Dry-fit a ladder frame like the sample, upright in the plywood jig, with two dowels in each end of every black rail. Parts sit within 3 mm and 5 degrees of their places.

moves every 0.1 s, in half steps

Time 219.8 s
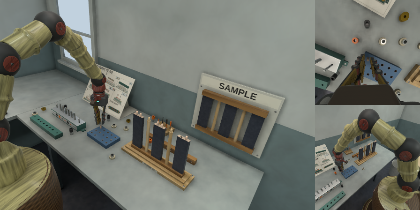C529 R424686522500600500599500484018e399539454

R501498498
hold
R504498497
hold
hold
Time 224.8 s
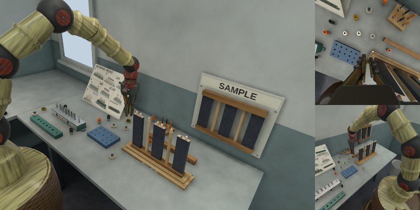C529 R473653500499600501599501484009e415526432

R589446450
R587448444
R585450439
R582452435
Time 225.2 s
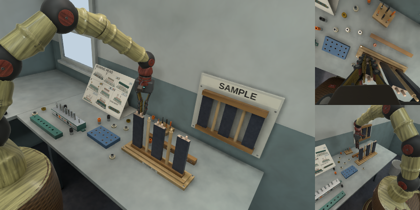C529 R492643489500600501599501484009e422525426

R579456429
R576458426
R575460423
R572464419
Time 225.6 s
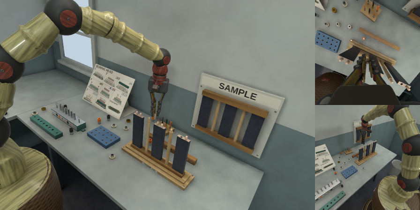C529 R508635474500600501599501484009e427524419

R571466417
R570468416
R570470416
R568476415
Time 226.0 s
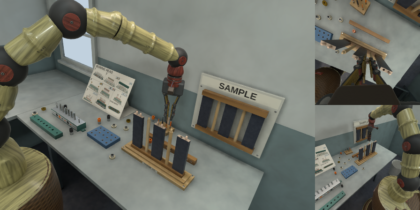C529 R522629459500600501599501484009e434525412

R565484416
R555500429
R542514445
R522522468
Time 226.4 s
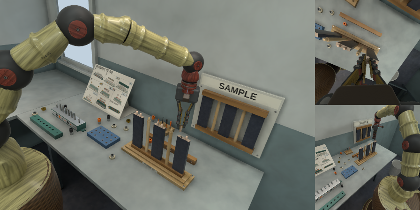C529 R536629442500600501599501484009e441529407

R508520488
R497510496
R496502498
hold
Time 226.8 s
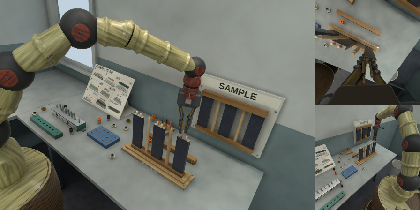C529 R538632441500600500599500484009e442530406

hold
hold
R496496500
R495496502
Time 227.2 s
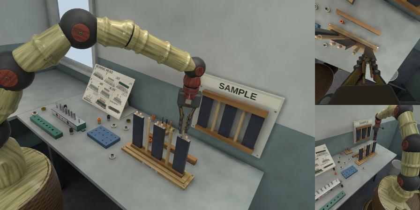C529 R538632440500600500599500484009e442530406

R493496501
hold
hold
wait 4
R497498501
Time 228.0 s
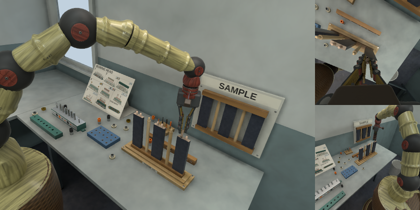C529 R537632441500600500599500484009e442530406

R497502501
R497506501
R496508498
R496508498
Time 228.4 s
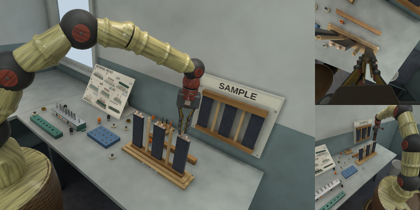C529 R537634441500600500599500484009e443530407

R496506498
R498506499
R498508499
R496508498
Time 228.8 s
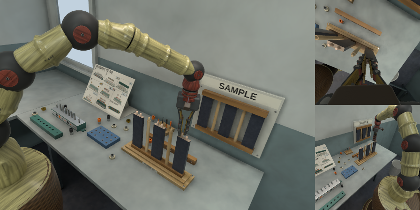C529 R537636441500600500599500484009e443531407

R496508498
R496504498
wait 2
R496496498500500500509
hold
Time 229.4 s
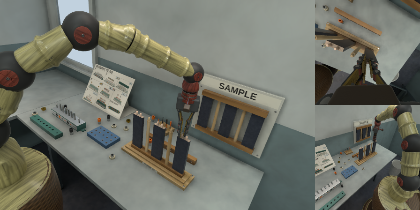C529 R537638441500600500599500484009e444532407

hold
hold
hold
hold
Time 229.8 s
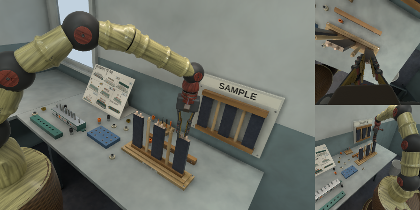C529 R537638441500600500599500484018e444532407

hold
hold
R497478501501500498528
R497460501501504498500
R496448503500520500500
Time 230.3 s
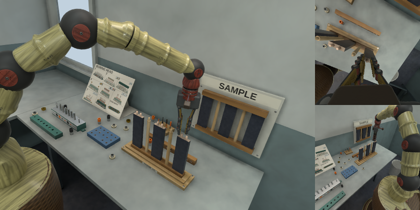C529 R537633441501600501598499482018e442530407

R498454508500538500500
R505464522500556500500
R509480540500564500500
R513506560500568500500
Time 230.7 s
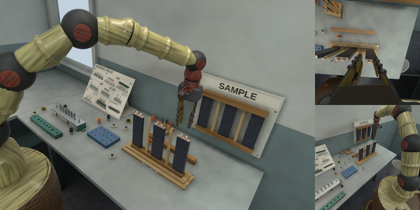C529 R539628447500600500583500445039e443530409

R517528575500568500500
R518548578500568500500
R515562570502568501500
R510576554503570499500
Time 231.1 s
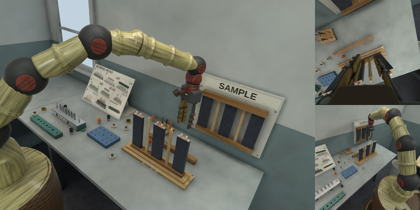C529 R543639463499600500547500412046e450541418

R503586539501570498500
R497592534501568498500
R494596535501568498500
R493598541501568498500
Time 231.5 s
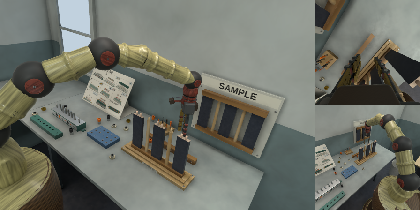C529 R543656469500600500506500400046e454551424

R491596547501568498500
R492594545501566498500
R492590536501562498500
R493576523501554498500
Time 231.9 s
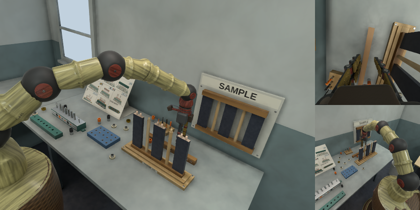C529 R542676479499600500460499409046e458564430

R494562513502544496500
R496540505504528497500
R496526500503516499500
R498508499
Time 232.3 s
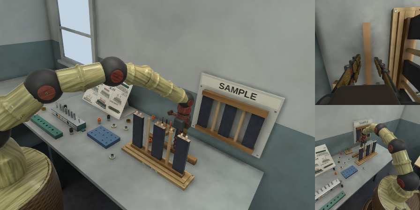C529 R542687480500600501439501421046e459570432

R498502499
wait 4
R496496498
hold
hold
R495520497
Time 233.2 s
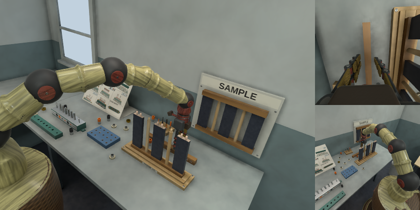C529 R542688480500600501439501421046e460570432

R494544499
R494552499
R497534501
R496516498
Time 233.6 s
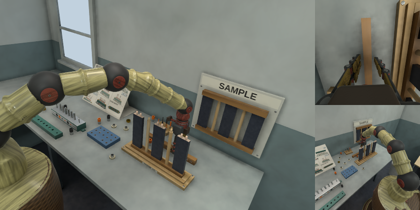C529 R542696481500600501439500421046e461576433

hold
hold
hold
R498496499500500500460
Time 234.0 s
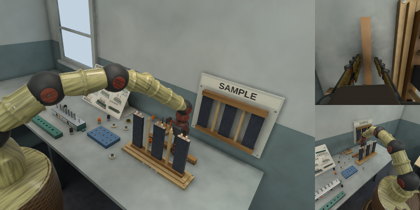C529 R541698480500600501439501421046e461576433

R498496499500500500460
R498496499500500500460
hold
hold
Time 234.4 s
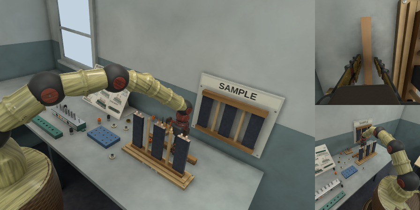C529 R541698480500600501439501421042e461576433

R496494498500500500460
R496494498500500500466
hold
hold
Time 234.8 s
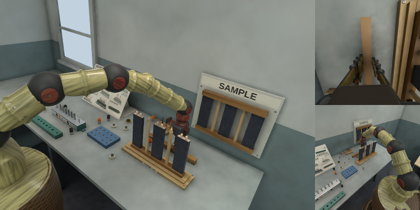C529 R541698480500600501439500421026e461576433

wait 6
R496494498
hold
hold
hold
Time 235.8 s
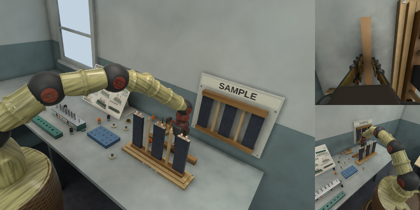C529 R541698480500600501439500421026e461576433

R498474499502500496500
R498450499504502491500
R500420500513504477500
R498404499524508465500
